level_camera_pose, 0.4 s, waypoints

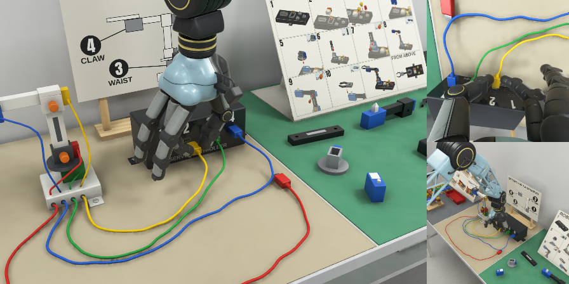R -39 404 698, -6 100 7, -80 0 -60, 12, tips 0 -20 175, 30 95 176, 0 15 177, -30 95 176. Camera 465, -1 50 87, 100 2 0
R490601424494600507420500440012t500500500i500500500m500500500r500500500

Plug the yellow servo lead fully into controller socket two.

R489601427496600507417501445001t500521491m500470484
